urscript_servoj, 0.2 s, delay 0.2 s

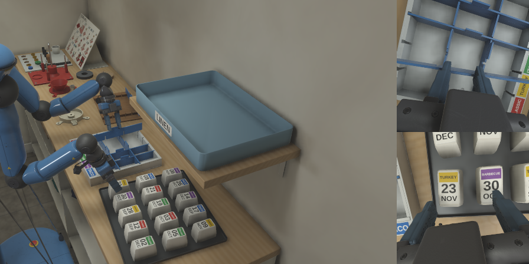R joints 30 -7 135 12 -107 -24, 397 -350 110, 39 0 -92, -1 -100 0, 94. L joints -15 23 98 26 -112 -58, 533 3 128, 1 -43 -90, -100 -8 3, 39. Torso joints 712. Base. Camera 21 -1544 1141, 45 71 -54, 86 -51 6
servoj([0.5256, -0.1231, 2.3507, 0.2047, -1.8714, -0.4234]) # right
rq_move(0) # right
servoj([-0.2535, 0.4018, 1.7167, 0.4619, -1.9512, -1.0150]) # left
rq_move(149) # left
set_torso([0.712])
set_base([0.000, 0.000, 0.0000])

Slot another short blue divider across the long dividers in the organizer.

servoj([0.5256, -0.1237, 2.3516, 0.2051, -1.8715, -0.4233]) # right
servoj([-0.3022, 0.4156, 1.6916, 0.4801, -1.9609, -1.0451]) # left
rq_move(170) # left
